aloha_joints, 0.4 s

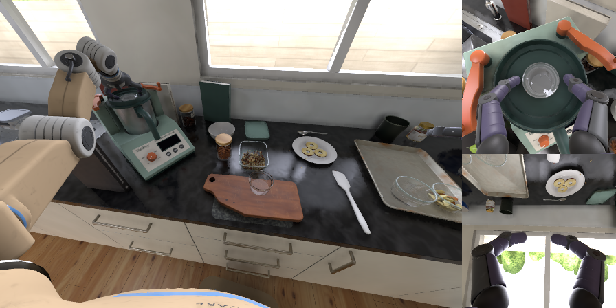R joints 122 71 -95 118 -70 -19 44, 508 -403 344, 82 0 -58, 0 100 0, 36, tips 0 -27 130, 0 26 130. L joints 74 34 -5 48 -29 -80 135, 619 611 295, 52 44 -73, 65 -76 1, 74, tips 0 50 146, 0 -40 146. Torso joints 587. Base. Head 14 43. Camera 97 19 562, 71 18 -69, 25 -97 0
[1.291, 0.593, -0.085, 0.836, -0.504, -1.400, 2.356, 0.58, 0.000, 0.050, 0.146, 0.000, -0.040, 0.146, 2.136, 1.233, -1.650, 2.064, -1.216, -0.327, 0.772, 0.29, 0.000, -0.027, 0.130, 0.000, 0.026, 0.130, 0.587, 0.000, 0.000, 0.000, 0.250, 0.752]

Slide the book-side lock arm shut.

[1.412, 0.585, -0.114, 0.762, -0.477, -1.441, 2.300, 0.58, 0.000, 0.044, 0.146, 0.000, -0.045, 0.146, 2.138, 1.235, -1.649, 2.068, -1.218, -0.326, 0.774, 0.29, 0.000, -0.027, 0.130, 0.000, 0.026, 0.131, 0.587, 0.000, 0.000, 0.000, 0.247, 0.751]
